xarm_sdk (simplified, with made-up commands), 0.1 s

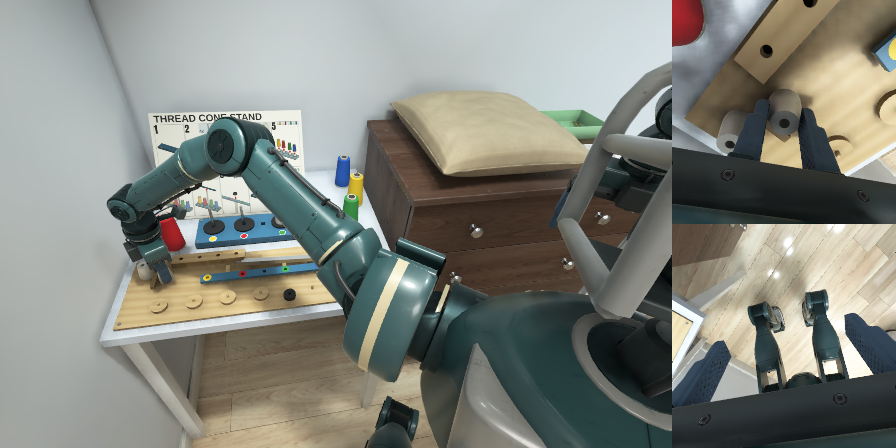R 352 -21 1063, 0 0 -100, 0 -100 0, 110. L 37 759 796, 0 0 -100, -34 -94 0, 29. Base. Camera -216 168 1417, 66 35 -66, 50 -87 4
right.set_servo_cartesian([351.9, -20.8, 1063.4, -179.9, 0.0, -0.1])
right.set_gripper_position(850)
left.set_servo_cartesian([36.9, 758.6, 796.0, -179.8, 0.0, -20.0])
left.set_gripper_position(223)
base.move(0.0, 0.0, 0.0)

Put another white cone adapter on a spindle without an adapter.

left.set_servo_cartesian([37.4, 758.8, 800.0, -179.7, 0.0, -20.1])
left.set_gripper_position(162)
base.move(-0.1, 0.0, 0.0)
